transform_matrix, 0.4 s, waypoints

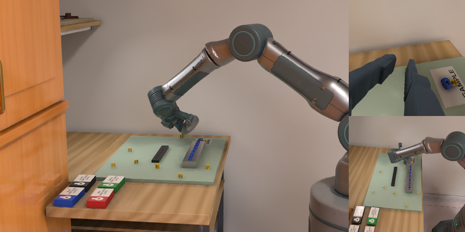R 725 -273 60, 14 -83 -54, -96 2 -28, 22. Base. Camera -192 1583 536, 44 -87 -21, -89 -45 -1
matrix: -0.241 -0.961 0.136 0.725 -0.559 0.023 -0.829 -0.273 0.793 -0.276 -0.543 0.060; gripper: 0.022
base: 0.000 0.000 0.000

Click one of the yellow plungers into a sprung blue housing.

matrix: 0.074 -0.987 0.142 0.721 -0.499 -0.160 -0.852 -0.303 0.864 -0.008 -0.504 0.044
